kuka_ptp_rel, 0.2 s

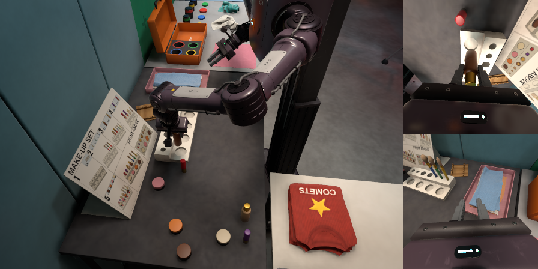R joints 28 85 -131 136 71 -13 -140, 258 -269 169, 81 14 -57, 17 -99 -1, 26. L joints 83 48 -107 93 -58 13 31, 463 162 146, -10 -36 -93, 97 -26 -1, 31. Torso joints 833. Base. Camera 442 918 963, -7 -67 -74, -99 14 -3

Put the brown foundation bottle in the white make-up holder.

L: PTP_REL {A1 -1.50, A2 -6.07, A3 1.42, A4 -2.62, A5 0.35, A6 -1.40, A7 3.36}
L: GRIP(27.8)
